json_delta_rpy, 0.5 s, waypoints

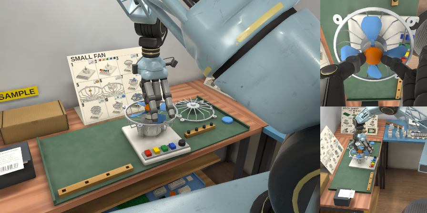R 723 4 160, 1 0 -100, -99 -11 -1, 31, tips 0 -29 175, 30 108 170, 0 26 177, -30 104 172. Camera -49 235 566, 84 -29 -46, -32 -95 1

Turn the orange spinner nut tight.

{"arm": {"position": {"x": 0.2, "y": 1.5, "z": 4.9}, "rotation": {"roll": 0.0, "pitch": 0.1, "yaw": 17.0}, "grip": 0.22, "thumb": {"thumb_x": 0.0, "thumb_y": -1.3, "thumb_z": 0.2}, "index": {"index_x": 0.0, "index_y": 1.0, "index_z": 0.0}, "middle": {"middle_x": 0.0, "middle_y": 1.1, "middle_z": 0.4}, "ring": {"ring_x": 0.0, "ring_y": -0.1, "ring_z": 0.1}}}
